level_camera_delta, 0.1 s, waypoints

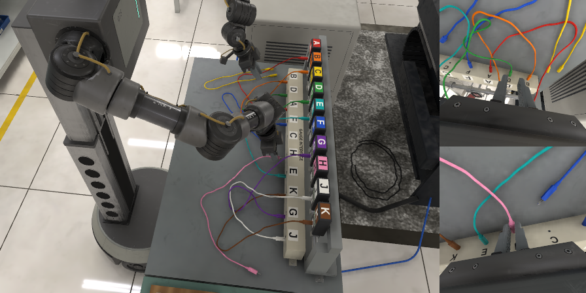R 204 1132 794, 31 95 -4, 11 0 99, 11. L 157 1041 1113, 50 86 -6, 11 0 99, 22. Base. Camera 1178, 0 81 59, 100 -1 0

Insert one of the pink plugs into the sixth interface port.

R530498497500500500489 L499500499 B500500500
